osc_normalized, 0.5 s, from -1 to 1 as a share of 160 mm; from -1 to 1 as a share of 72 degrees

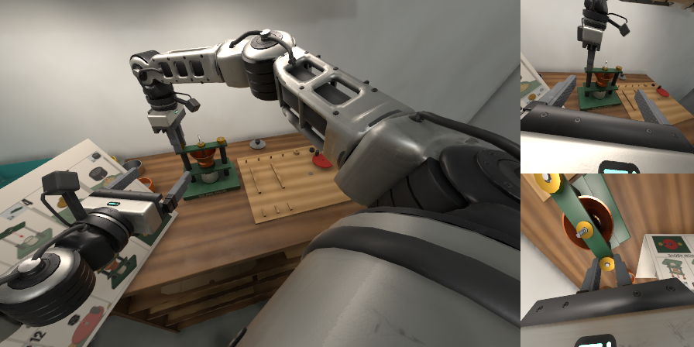R 596 -195 184, 0 0 -100, -70 71 0, 24. L 431 -88 241, 63 -76 -17, -77 -64 0, 106. Base. Head -44 44. Camera 99 -57 501, 52 -50 -69, -70 -72 0

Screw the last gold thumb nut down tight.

[0.000, 0.000, 0.000, 0.000, 0.000, 0.152, 0.29, 0.000, 0.000, 0.000, 0.000, 0.000, 0.000, -0.92, 0.000, 0.000, 0.000, 0.000, 0.000]
